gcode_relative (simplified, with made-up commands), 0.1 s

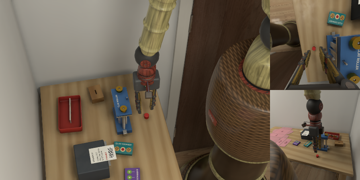R 400 -161 82, -1 1 -100, 98 -20 -1, 35. Camera 749 713 1359, -21 -59 -78, -95 32 0

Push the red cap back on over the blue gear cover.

G91 G1 X-0.9 Y-0.6 Z-7.4 A0.0 B0.0 C0.5 S34.5
